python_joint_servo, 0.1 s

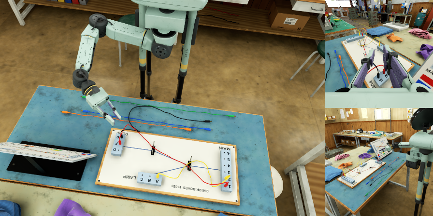R joints 96 101 -92 106 -4 43 -81, 728 -144 996, 60 77 -24, 79 -62 -2, 23. Torso joints 591. Base. Camera 1247 90 1860, -58 -3 -82, -14 99 5
arm.servo_j([1.682, 1.767, -1.604, 1.852, -0.078, 0.755, -1.415])
arm.gripper.move(0.023)
torso.move(0.591)
base.move(0.000, 0.000, 0.000)

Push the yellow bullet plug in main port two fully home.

arm.servo_j([1.606, 1.835, -1.596, 1.943, -0.062, 0.570, -1.321])
